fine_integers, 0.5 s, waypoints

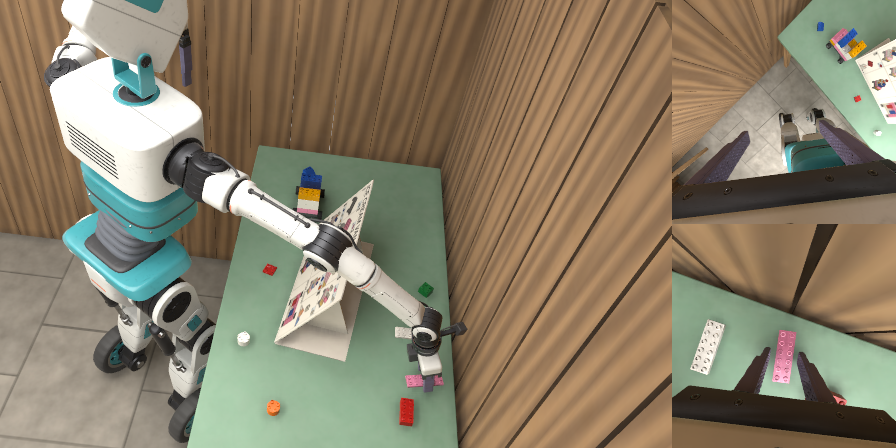R 241 -811 758, 15 -14 -98, -70 -72 0, 50. L 272 137 1195, 0 0 -100, 0 -100 0, 128. Base. Camera -621 -1004 2182, 58 36 -74, 62 -78 11
24067,-81131,75841,28306,-11466,2932,4959,27249,13671,119505,31396,13,-2,12800,0,0,0

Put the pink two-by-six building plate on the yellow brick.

23979,-81136,75376,28223,-11479,2968,959,27236,13680,119515,31395,19,-2,12800,-1,-5,2
